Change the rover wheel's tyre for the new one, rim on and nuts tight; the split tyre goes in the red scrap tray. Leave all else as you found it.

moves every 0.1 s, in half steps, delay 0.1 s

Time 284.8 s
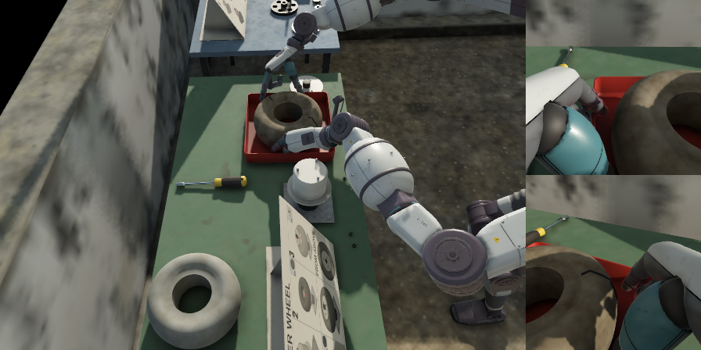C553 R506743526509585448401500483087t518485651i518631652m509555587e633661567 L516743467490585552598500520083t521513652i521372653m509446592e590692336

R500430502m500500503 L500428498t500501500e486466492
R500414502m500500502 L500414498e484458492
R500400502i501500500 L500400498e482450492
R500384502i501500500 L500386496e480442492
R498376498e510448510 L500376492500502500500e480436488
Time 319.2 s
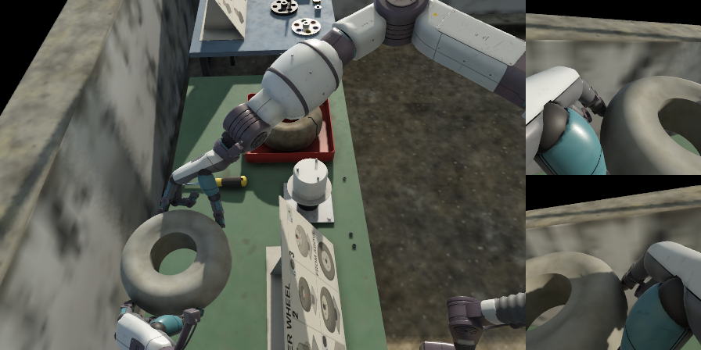C553 R448694369489576436401499516087t520485651i522630653m508555593e574627463 L441693317509576564599500487084t520513651i521372653m509446593e549668202

R501416476i505485505e501464494 L505420522t514492502i505508503e487470508
R503430475i505484505e499470494 L505432522t513494501i505507502e487476510
R503448475i505484505e497480492 L507448523t512494501e489482510
R503462475i505483505e495484493 L505460523i505507502e491486509
R503476475t514507502 L505480523i505510503
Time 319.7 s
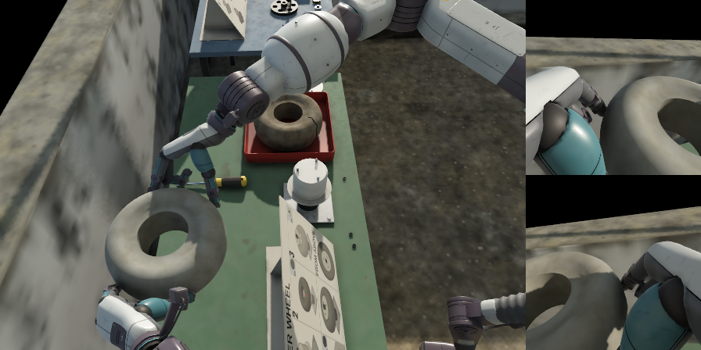C553 R448675368489576436401499516087t521485651i522630653m508555593e576619463 L441675316509576564599499487083t520512651i521372653m509446593e546660202

Rt513507502i505482505 Lt511495502i505513504
Rt512508502 L505498522t510495501i505515504
Rt512508502 Li506517505
Rt511509502i505482505 Lt509494501i506517504
Rt510509502 Lt509492502
R503496477 Lt508492502i506518505
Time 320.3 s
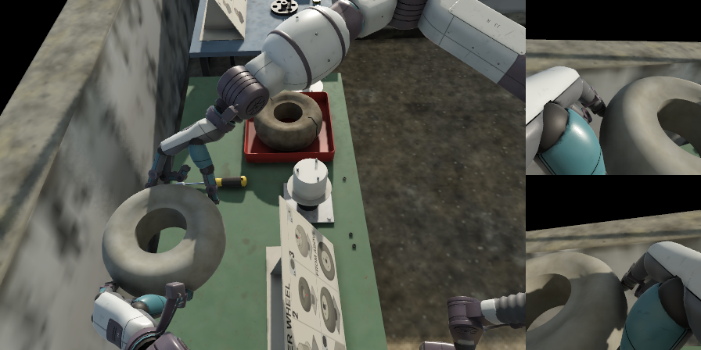C553 R448672368488576436401499517087t521484651i521629653m508555593e576618463 L441671317509576564599499488082t518512651i521373653m509446593e546658203

Rt510508502i506480506 Lt508493502
Rt509507502 Lt509493502
Ri506479506 Li506517504
hold
Rt509508502
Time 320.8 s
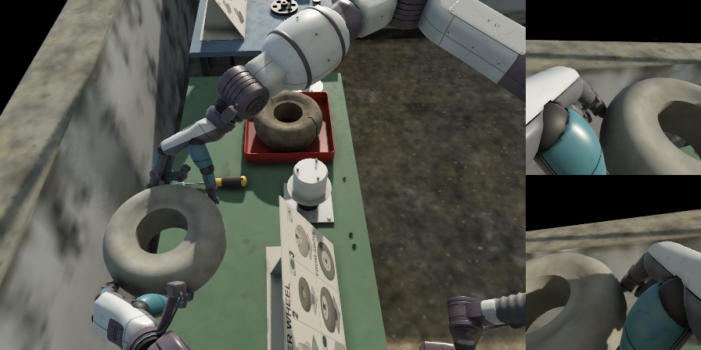C553 R448672368488576436401499517086t519484651i521627654m508555593e576618463 L441671317508576564599499489083t516514650i521374654m509446593e546658203

Rt508509502
Li507516504
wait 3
Rt508508502
hold
Rt507508501i506483504
Ri507483504
hold
Rt509508502 Lt510492502i506516504
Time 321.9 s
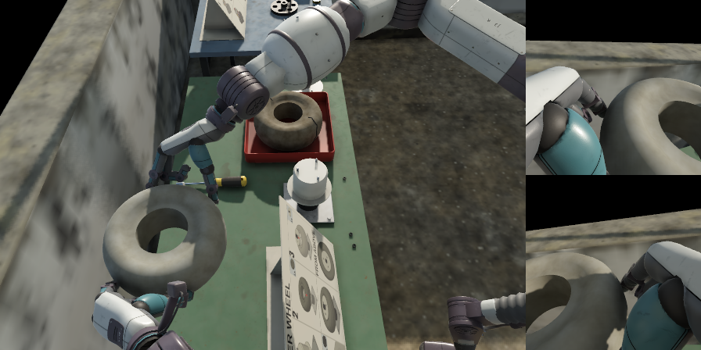C553 R448672368488576436402500517085t517486651i521628653m508555593e576618463 L441671317507576565599500489083t516514650i522374654m509446593e546658202

Rt509507502
hold
Ri507481505 Li506516504
Rt508508502 Lt511492502
B500499501
B499498501
B498496501
B498494500
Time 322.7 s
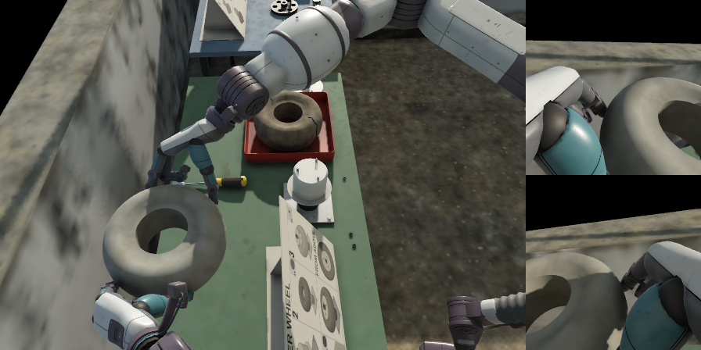C553 R448672368488576436402500517085t518486650i521628653m508555593e576618463 L441671317507576565599500489083t516513650i522374654m509446593e546659203

B498493501
Ri507480505 B497493501
B496492501
Rt509507502 B496491501
B497491502
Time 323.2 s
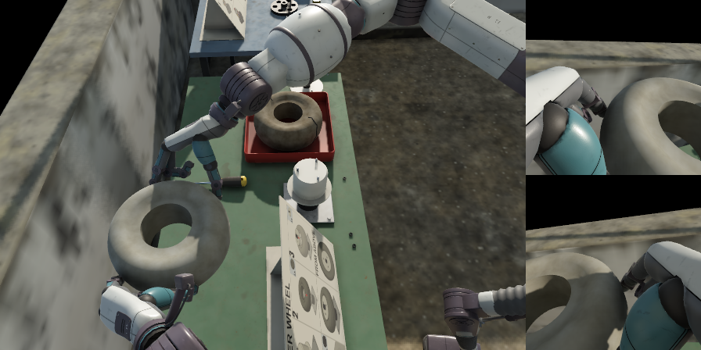C553 R450672371489576436401500517085t517486650i521628653m508555593e578618467 L443671320507576565599500489083t517514650i522374654m509446593e549659206

B497491502
Ri508480505 B496491502
B496491501
Lt511492503 B496491501
Ri507481505 B497491501
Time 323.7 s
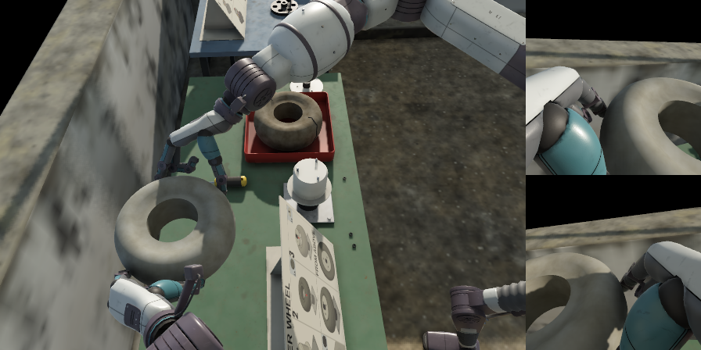C553 R452672374489576436401500517085t518485650i522628653m508555593e579618471 L445671322507576565599500490083t517514650i522374654m509446593e552659210

B497492502
Ri507482504 B498494501
Ri507483504 B498495501
B498496501
hold
